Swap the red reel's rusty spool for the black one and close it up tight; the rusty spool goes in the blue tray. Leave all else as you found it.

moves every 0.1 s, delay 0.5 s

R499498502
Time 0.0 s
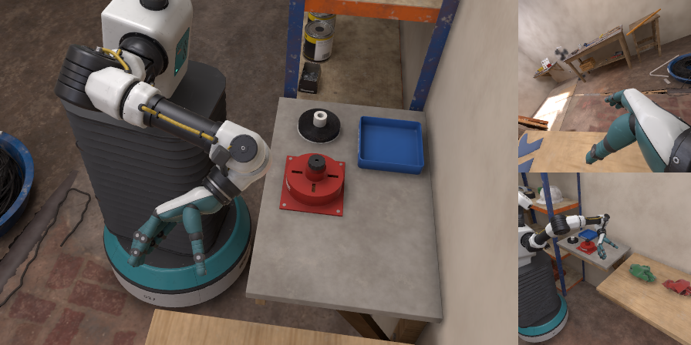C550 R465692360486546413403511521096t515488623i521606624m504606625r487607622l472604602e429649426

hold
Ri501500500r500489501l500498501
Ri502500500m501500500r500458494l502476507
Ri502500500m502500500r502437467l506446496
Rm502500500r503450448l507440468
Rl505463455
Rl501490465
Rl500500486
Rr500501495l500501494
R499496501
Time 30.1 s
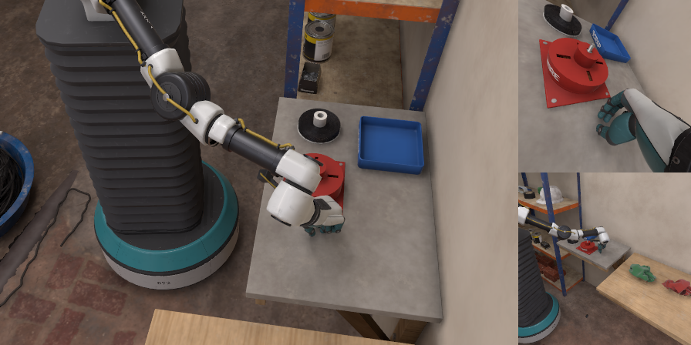C550 R535753419500600500580500560011t515534624i523560626m506561625r490540566l479539559e461684454

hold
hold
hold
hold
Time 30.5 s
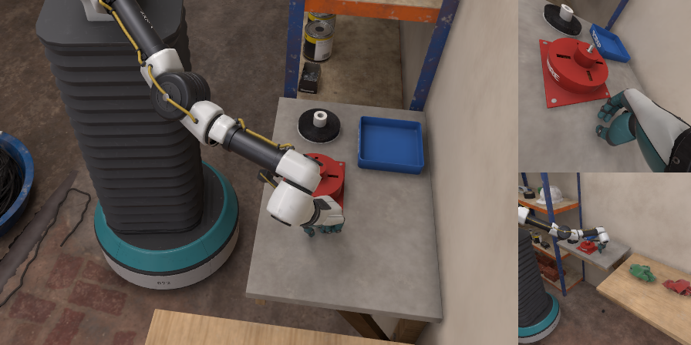C550 R535753419500600500580500560012t515533624i523560626m506561625r490540566l479539559e461684454

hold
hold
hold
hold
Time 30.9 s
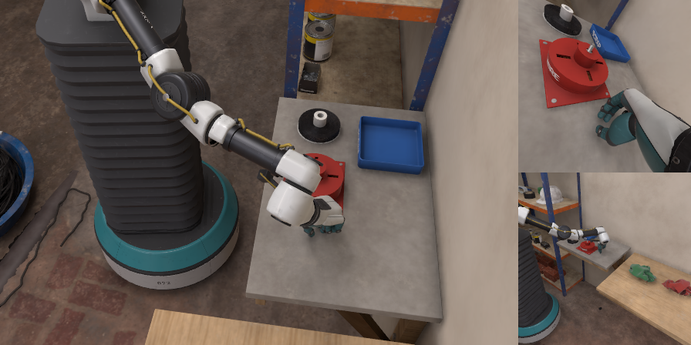C550 R535753419500600500580500560012t515533624i523560626m506561625r490540566l479539559e461684454

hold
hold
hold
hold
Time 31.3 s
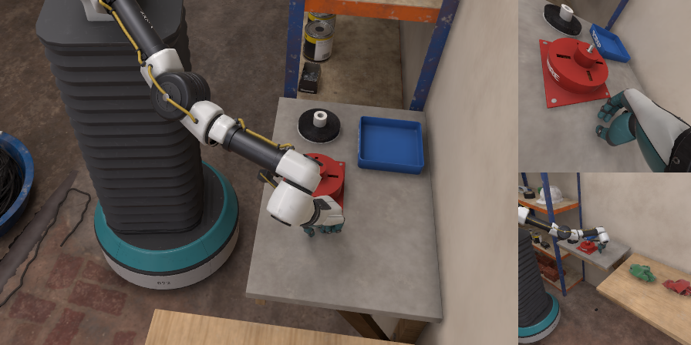C550 R535753419500600500580500560012t515533624i523560626m506561625r490540566l479539559e461684454

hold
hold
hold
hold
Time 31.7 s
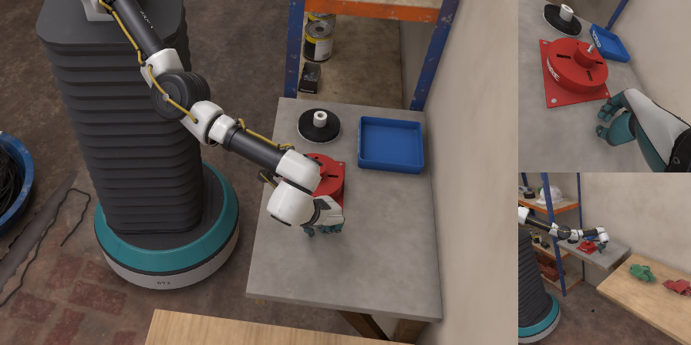C550 R535753419500600500580500560012t515533624i523560626m506561625r490540566l479539559e461684454

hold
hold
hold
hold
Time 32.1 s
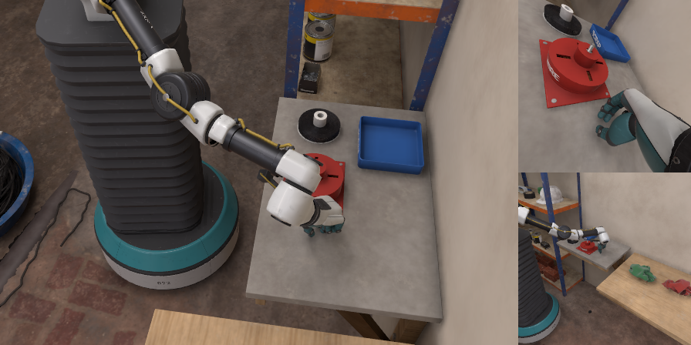C550 R535753419500600500580500560012t515533624i523560626m506561625r490540566l479539559e461684454

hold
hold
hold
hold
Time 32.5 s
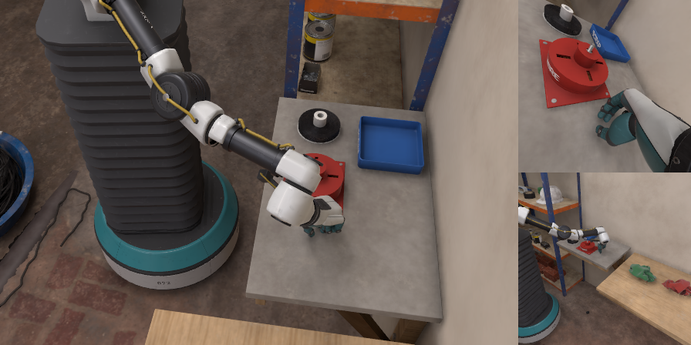C550 R535753419500600500580500560012t515533624i523560626m506561625r490540566l479539559e461684454

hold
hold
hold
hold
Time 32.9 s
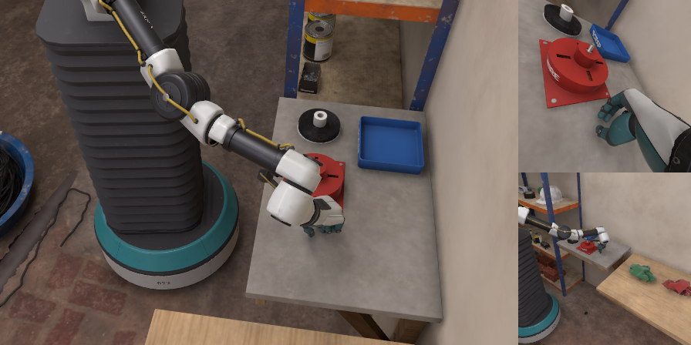C550 R535753419500600500580500560012t515533624i523560626m506561625r490540566l479539559e461684454

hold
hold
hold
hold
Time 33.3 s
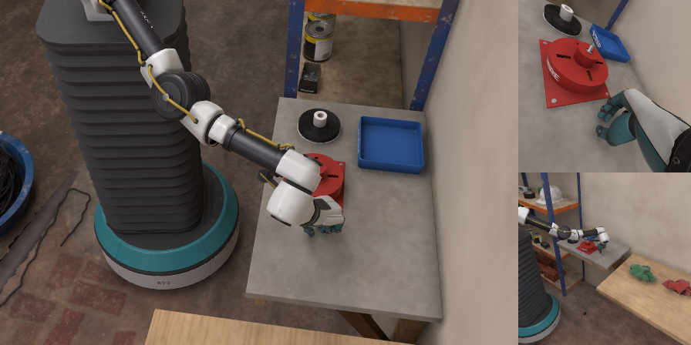C550 R535753419500600500580500560012t515533624i523560626m506561625r490540566l479539559e461684454

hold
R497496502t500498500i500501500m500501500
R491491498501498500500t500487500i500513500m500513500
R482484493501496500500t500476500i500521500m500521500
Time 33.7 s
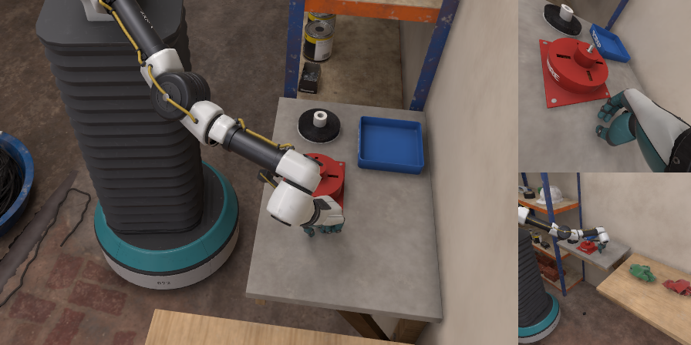C550 R535753419500600500580500560012t515533624i523560626m506561625r490540566l479539559e461684454

R470476488502492501500i500521500m500520500
R459473486503489503500
R452474487504487503500
R448479490504485504500
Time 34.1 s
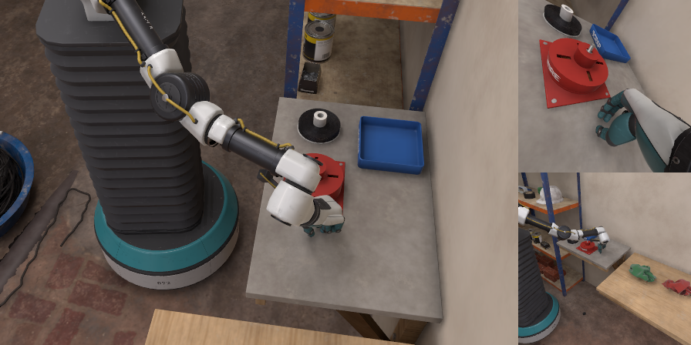C550 R533752418500600501579499562027t515526624i523568626m506568626r490540566l479539559e460684454

R447486494503484505500
R446492497503483505500
R446501500504483505500
R447509502504484505500
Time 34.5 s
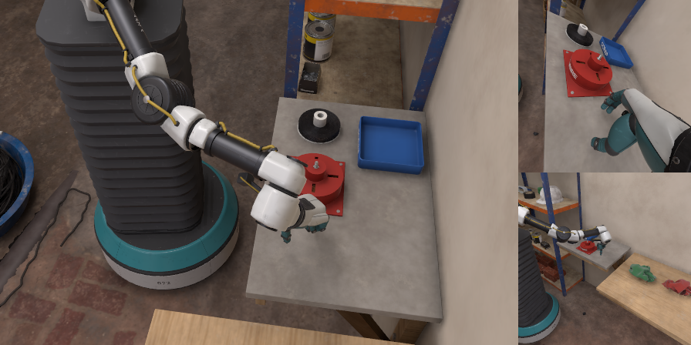C550 R517742412496600504568500574060t515509624i523585626m506584626r490540566l479539559e449680445

R450519506503485505500
R454528509501486504500
R462535513500489502500
R469539516499490502500
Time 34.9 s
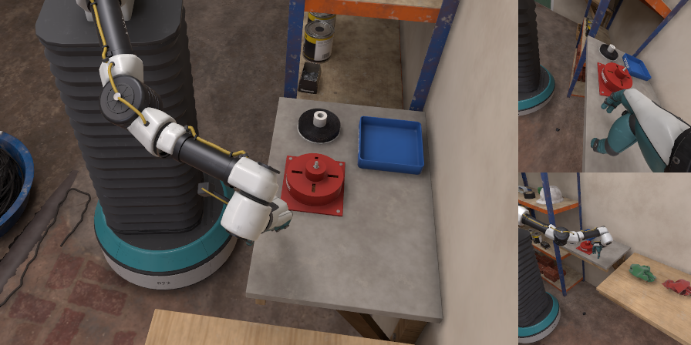C550 R495741410488599507548500588060t515509624i523585626m506584626r490540566l479539559e438675438

R476543520498491501500
R480545523497492501500
R484545526496493500500
R488544528495494499500
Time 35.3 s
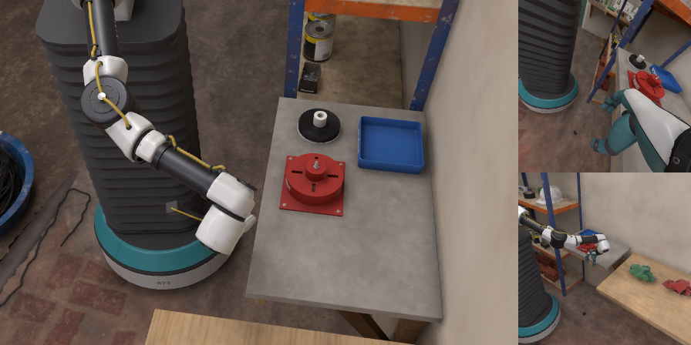C550 R479752412483598505532500595060t515509624i523585626m506584626r490540566l479539559e429677437

R492543531495494498500
R495541533495495497500
R497541536494495496500
R499539537494496496500
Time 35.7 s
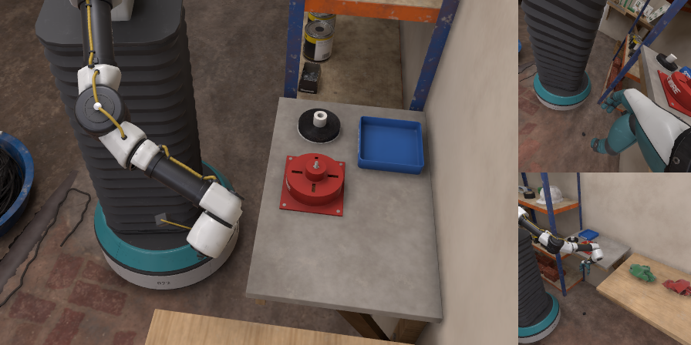C550 R470771420481598500521504598060t515509624i523585626m506584626r490540566l479539559e424686441

R501538539494497495500
R503537541494497494500
R504535542494498493500
R505534543493498493500
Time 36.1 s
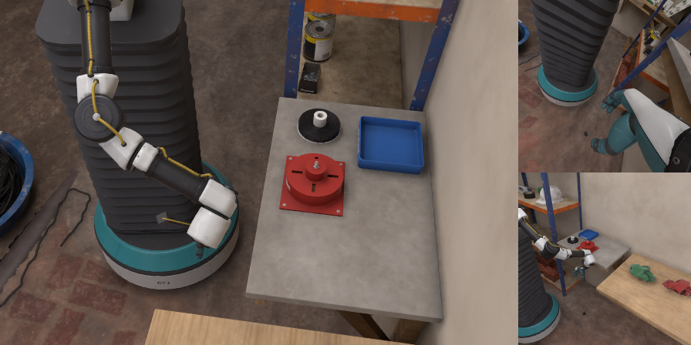C550 R468790433485599491513511598060t515509624i523585626m506584626r490540566l479539559e419697449

R505533544493499493500
R506531545493499493500
R505530545492499493500
R505530545492499493500
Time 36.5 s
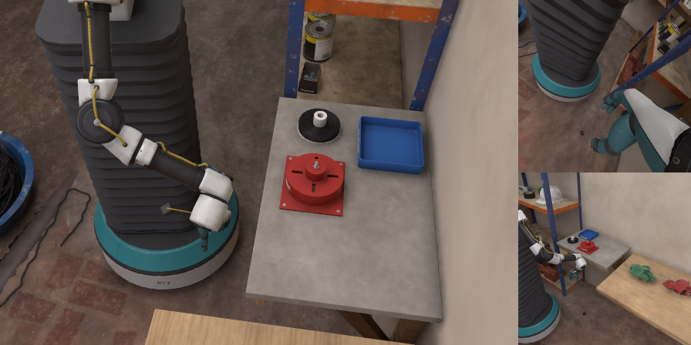C550 R469806449494598483511518598060t515509624i523585626m506584626r490540566l479539559e414709462

R503530546493498493500
R502526543493498494500
R501520536494497495500
R501514527496497497500
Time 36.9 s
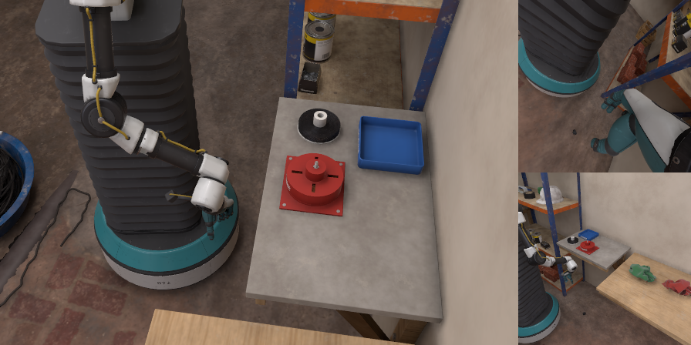C550 R472822469505596471511528595060t515509624i523585626m506584626r490540566l479539559e412718479

R500507515498498498500
R499502506499500499500
hold
hold
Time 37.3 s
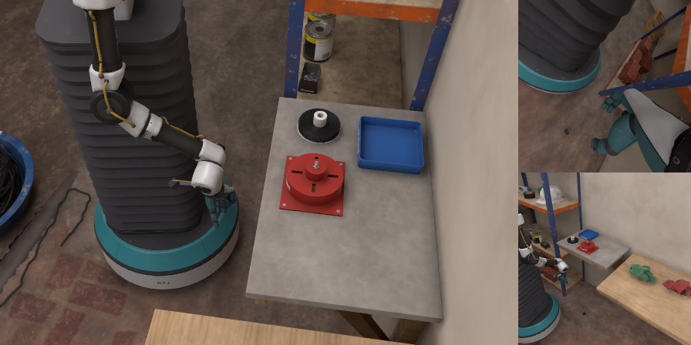C550 R472832484513592464511535593060t515509624i523585626m506584626r490540566l479539559e412724496

hold
B498498502
B496496506
B493492511
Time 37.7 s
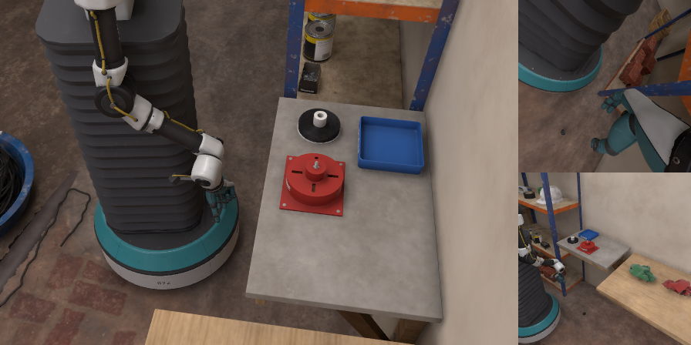C550 R472834488515591462511537592060t515509624i523585626m506584626r490540566l479539559e412724500

B490489516
B487485521
B484482525
B481479529
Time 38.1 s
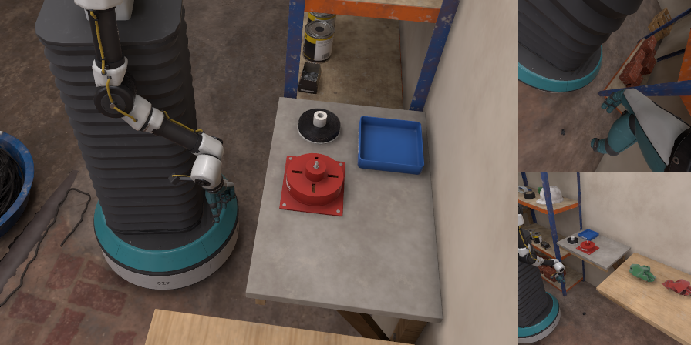C550 R472834487515591462510537593060t515509624i523585626m506584626r490540566l479539559e412724499

B480477533
B478474537
B475472539
B473470542
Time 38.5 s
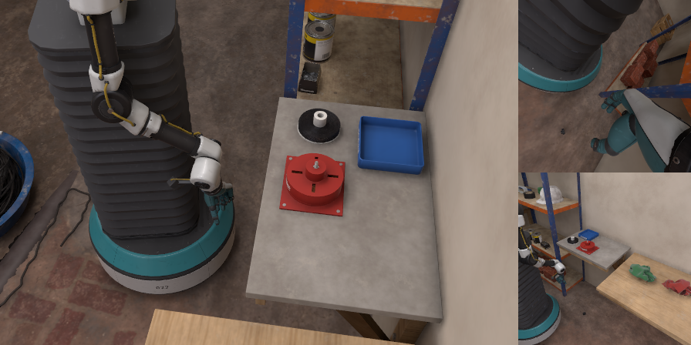C550 R471834484518591463503537593060t515509624i523585626m506584626r490540566l479539559e411724493

B472468546
B471466548
B470465548
R501499501 B469463550
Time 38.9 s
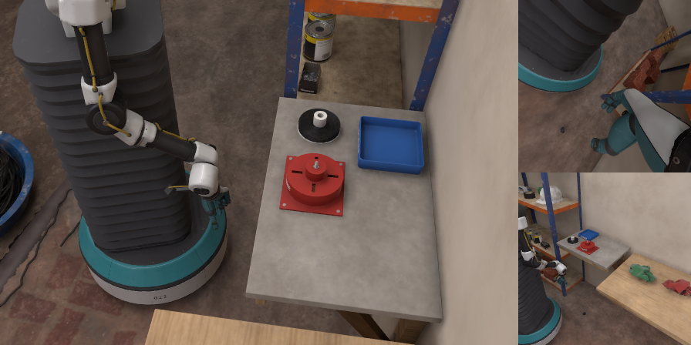C550 R470834480521591465495537593060t515509624i523585626m506584626r490540566l479539559e409724481

B469463551
B468462553
B468463552
B468463551
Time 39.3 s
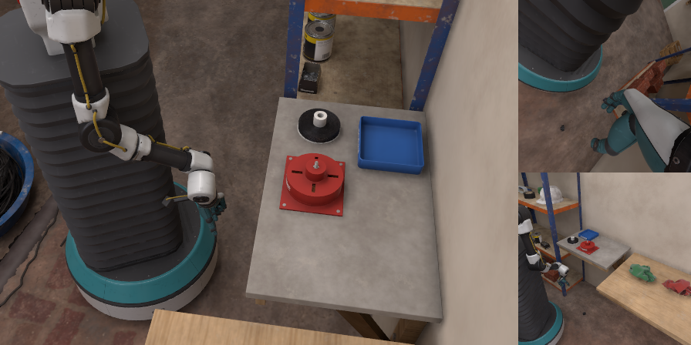C550 R468834473526591469480537591060t515509624i523585626m506584626r490540566l479539559e408724466

B469464550
B470464550
B471466547
B472467545
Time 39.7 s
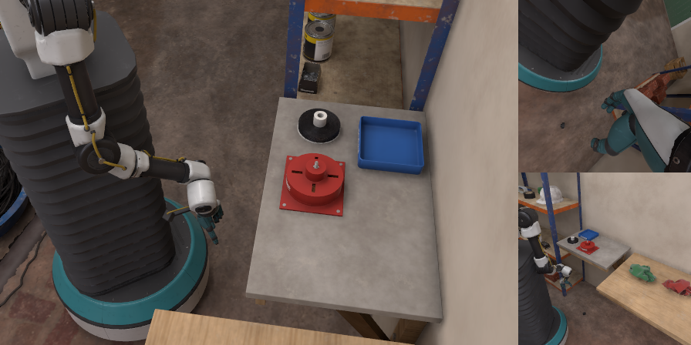C550 R468834466530591473468537587060t515509624i523585626m506584626r490540566l479539559e409724450

B473469543
B475472540
B477474537
B479476533
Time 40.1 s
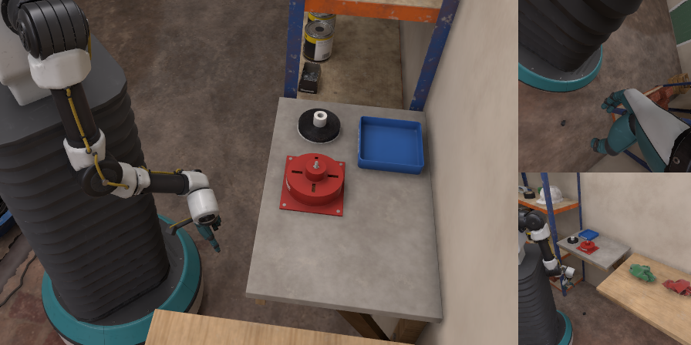C550 R469834458534591478454537581060t515509624i523585626m506584626r490540566l479539559e413724435

B482479529
B484482526
B487485522
B489489517
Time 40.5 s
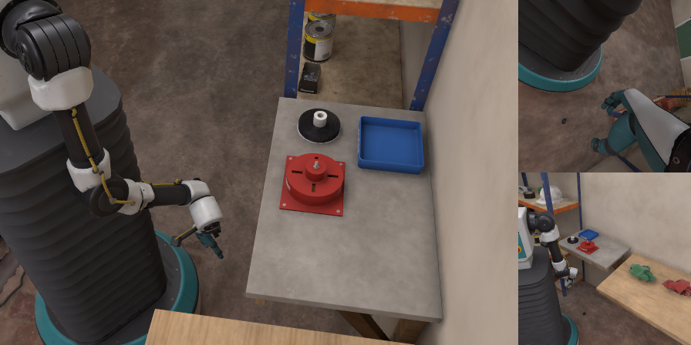C550 R470834453537591482446537576060t515509624i523585626m506584626r490540566l479539559e418724422

B492492512
B495495507
hold
hold
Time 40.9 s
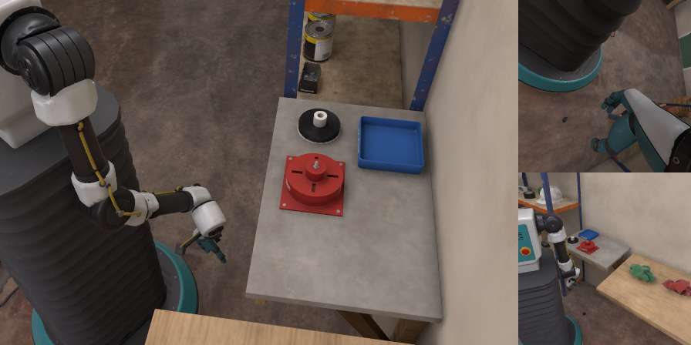C550 R472834450538591485440537571060t515509624i523585626m506584626r490540566l479539559e422724415

hold
hold
R500501500
R499504500e501505500
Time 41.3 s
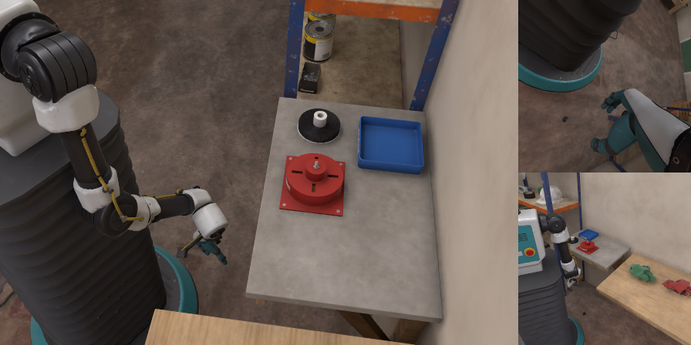C550 R472834449538591486438537570060t515509624i523585626m506584626r490540566l479539559e423724412

R499507500e500510499
R499511500e500514498
R500514500e500516498
R500517501e500520499
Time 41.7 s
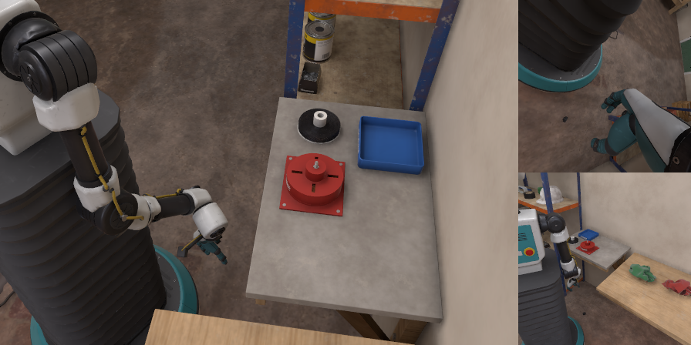C550 R472834449538591486438537570060t515509624i523585626m506584626r490540566l479539559e423724413

R500520501e500522499
R500523501e501523501
R500525500e503523503
R499524500e502522502
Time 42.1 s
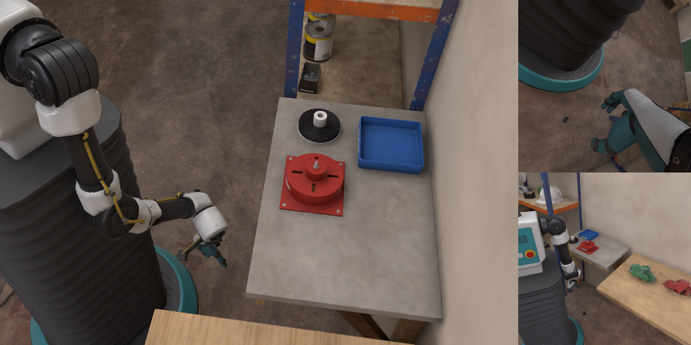C550 R472840449538591486438537570060t515509624i523585626m506584626r490540566l479539559e423729413

R499521500e501521501
R500518501e500521499
R500520500e501522500
R499519500e500522498
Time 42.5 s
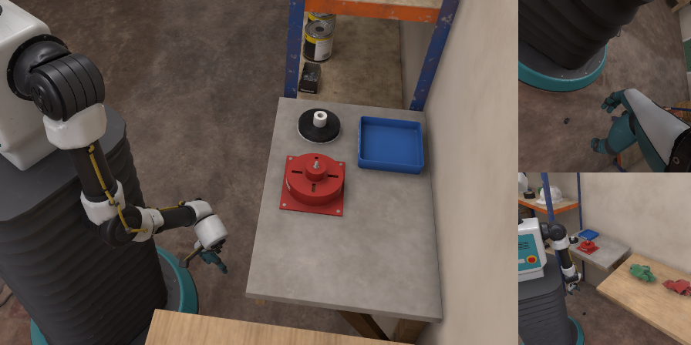C550 R472849449538591486438537570060t515509624i523585626m506584626r490540566l479539559e424739413

R499519500e500521499
R500518500499500500500e501521499
R500520500e502522500
R500520500e501522499
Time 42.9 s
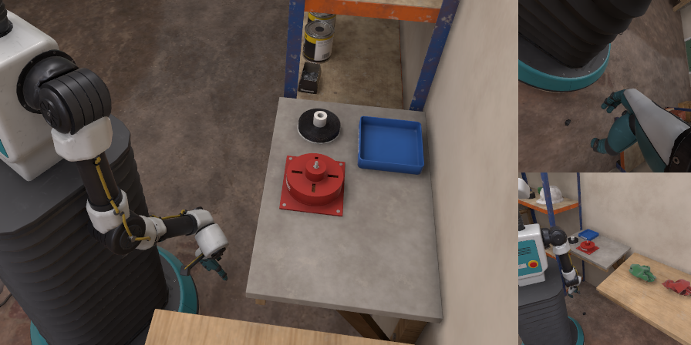C550 R472859449538591486438537570060t515509624i523585626m506584626r490540566l479539559e424748413

R499521500e501522499
R499520500e501522499
R499519500e501521498
R499519500e501521498
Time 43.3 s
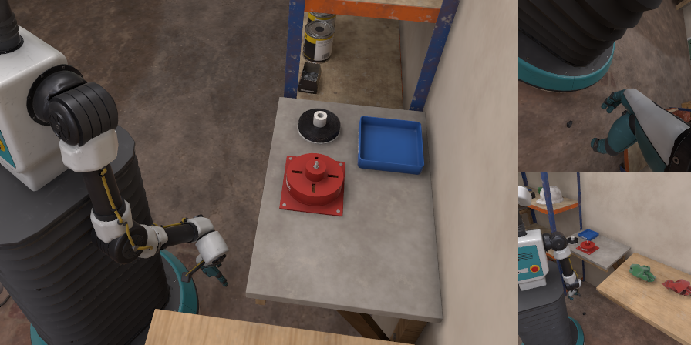C550 R472867448538591485438537569060t515509624i523585626m506584626r490540566l479539559e424757413

R499521500e502521500
R500521500500500500500e502522500
R500520500e502522499
R499520499e501522498
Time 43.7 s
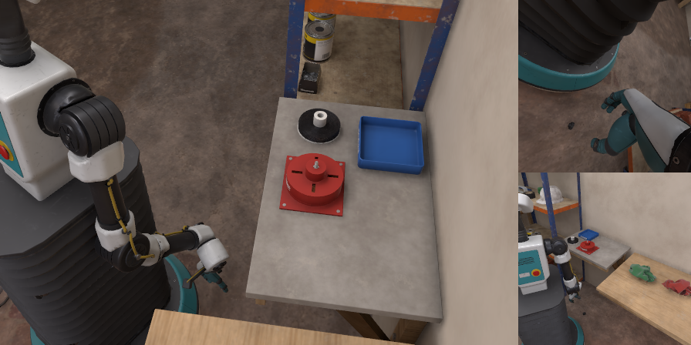C550 R471877448538591485438537569060t515509624i523585626m506584626r490540566l479539559e424766413

R499519500e501521498
R499519500e501521499
R500519500500500500500e501521499
R499519499e501522498
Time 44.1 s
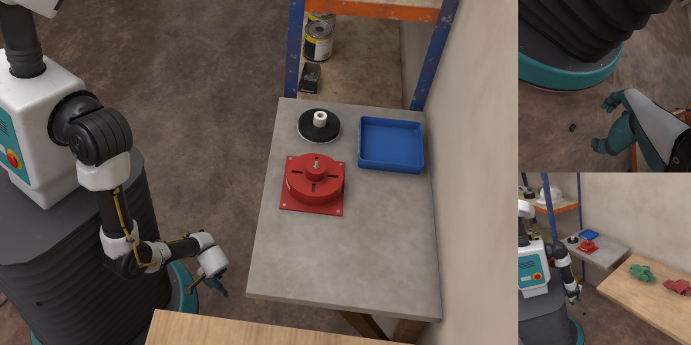C550 R471886448538591485438537569060t515509624i523585626m506584626r490540566l479539559e424775412

R499521500e501522499
R499520500e501522499
R500519500e501522498
R500519500e501522498
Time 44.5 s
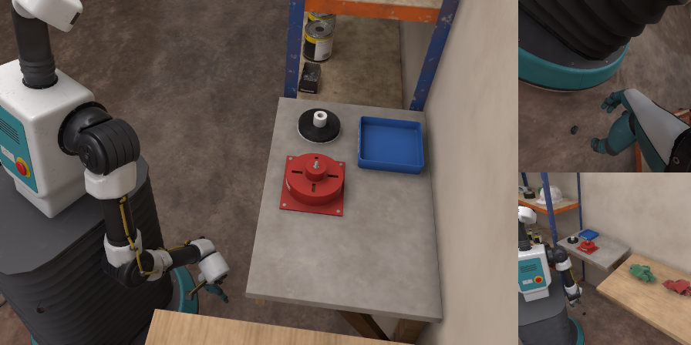C550 R471895448538591485438537569060t515509624i523585626m506584626r490540566l479539559e424783412

R499520500e501522499
R500519500500500500500e501522499
R500519500e501522498
R500520500e501523499
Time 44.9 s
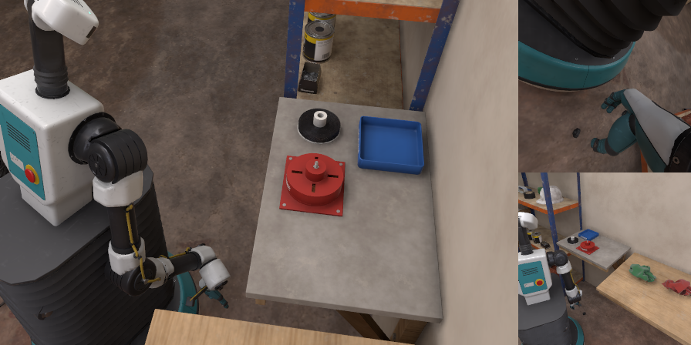C550 R471903448537591485438537569060t515509624i523585626m506584626r490540566l479539559e424793411

R499520500e500523498
R500519500e500522498
R499519500e500522498
R500519501e501522498
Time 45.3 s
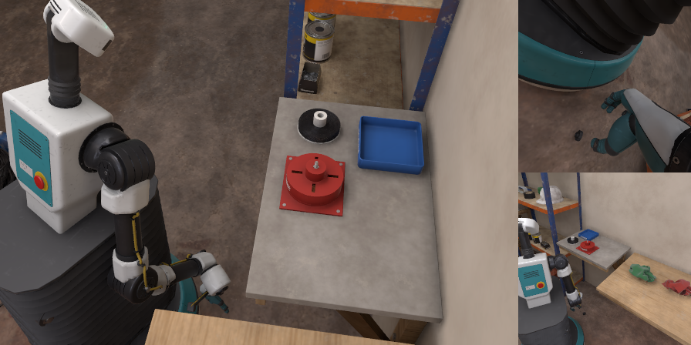C550 R471913448537592485438537569060t515509624i523585626m506584626r490540566l479539559e424802411

R500520500e501522498
R501519501e501522498
R500518501e501522497
R501515501e500521495
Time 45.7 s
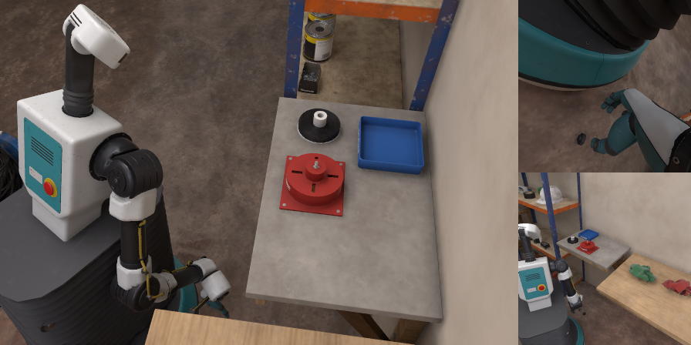C550 R471921448537592485438537569060t515509624i523585626m506584626r490540566l479539559e424811410

R501512500e500519494
R501509501501500499500e500514496
R501505502e500508499
Re501504501
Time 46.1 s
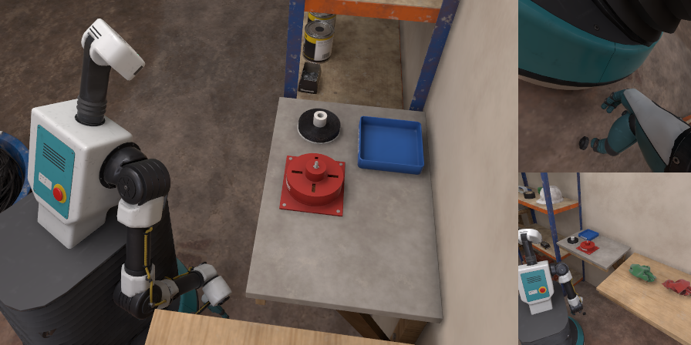C550 R471930448537592485438537569060t515509624i523585626m506584626r490540566l479539559e424820409

R500500501
hold
hold
R499500499
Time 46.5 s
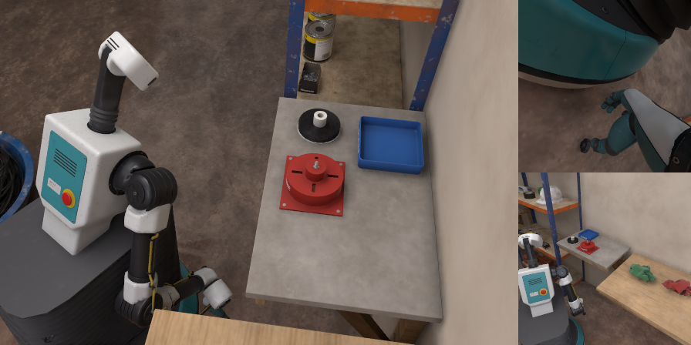C550 R472933449538591486438537570060t515509624i523585626m506584626r490540566l479539559e424826407

hold
B503497500
B513490500
B525481500
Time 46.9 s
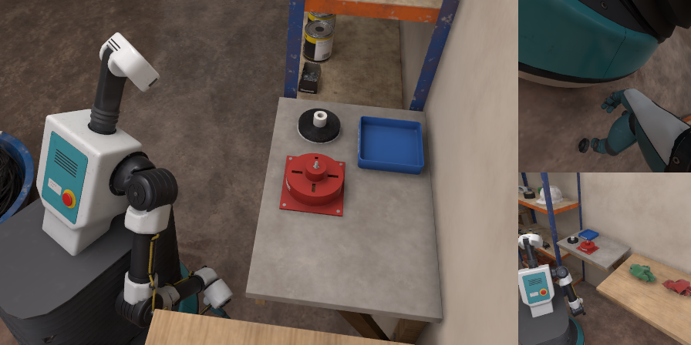C550 R472934449538591486438537570060t515509624i523585626m506584626r490540566l479539559e424827407

B535474500
B537473500
B532476500
B520484500
hold
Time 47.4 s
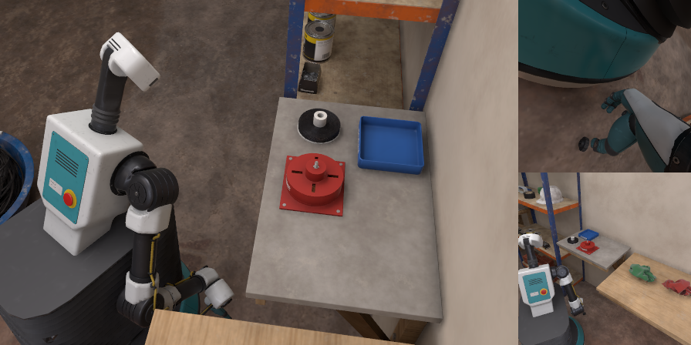C550 R476933450538591486438537570060t515509624i523585626m506584626r490540566l479539559e431827409

hold
hold
hold
hold
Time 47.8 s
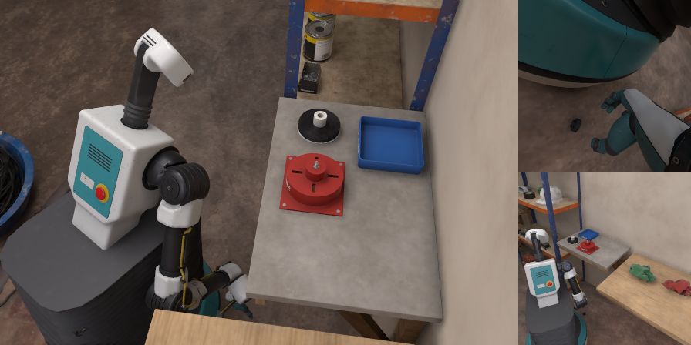C550 R494934455538592485438536569060t515509624i523585626m506584626r490540566l479539559e446827412

hold
hold
R502509496499499501500t500502500i500498500m500498500
R505521491498497502500t500506500i500499500
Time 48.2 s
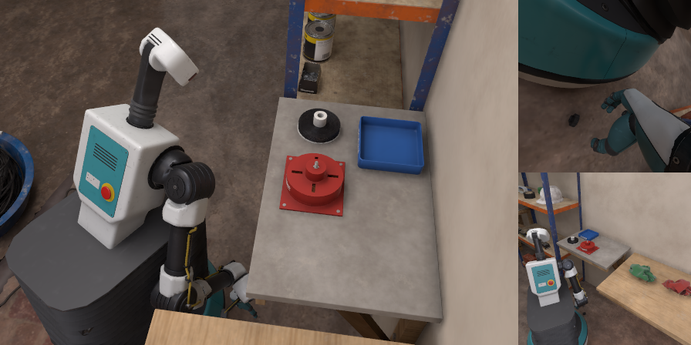C550 R494933455538591486438537570060t515509624i523585626m506584626r490540566l479539559e446827412

R507533486496495504500t500510500i500497500m500496499r500500498l500500498
R508540484495494505500t500500501i500499500m500499500r500500501l501500500
R506539487496495505500t500497500m500501500r500500501l500500501
R504534492497496504500
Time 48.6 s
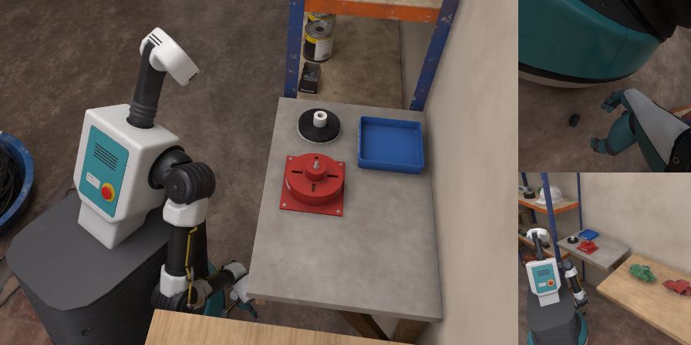C550 R495934455538591486438537569060t515509624i523585626m506584626r490540566l479539559e447827413

R501526496
R500521499499499501500
R499515499
R500511501
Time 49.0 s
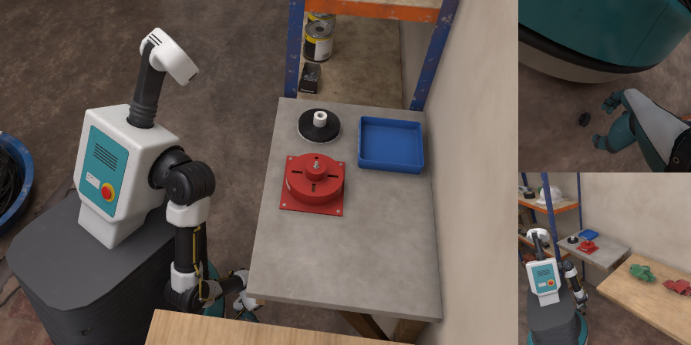C550 R498951448533593483430536562054t515513625i523582626m506582625r490540566l479539559e459833425

R499508500
R499505500
hold
R500499500
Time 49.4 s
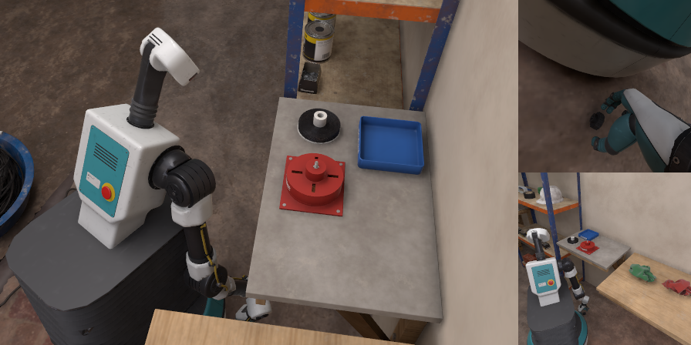C550 R498961447531593482428536560056t515511624i523582626m506583625r490540566l478539560e468836438

hold
hold
hold
hold
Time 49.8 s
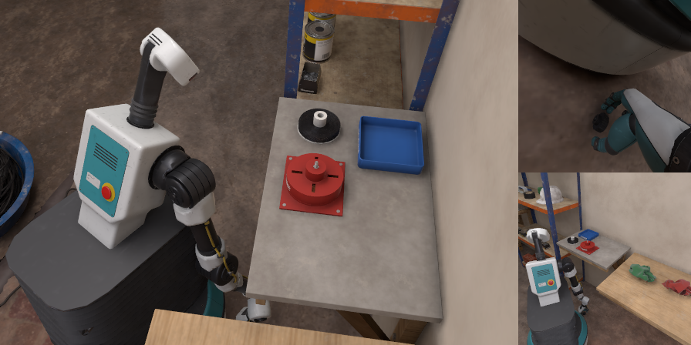C550 R498964447531593482428536560056t515511624i523582626m506583625r490540566l478539560e474836445

R499497500
hold
hold
hold
Rt500505500i500495500m500495500
